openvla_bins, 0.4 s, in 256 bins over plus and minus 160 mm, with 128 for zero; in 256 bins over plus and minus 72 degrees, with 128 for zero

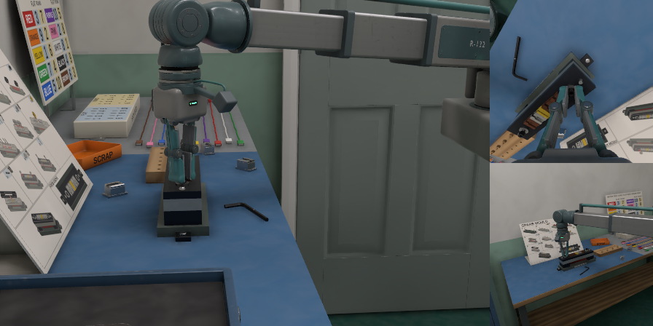R -98 13 1024, 0 97 25, -61 20 -76, 11. Base. Camera 1217, 0 -97 -25

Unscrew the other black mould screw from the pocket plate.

128 128 128 128 44 106 0 128 128 128
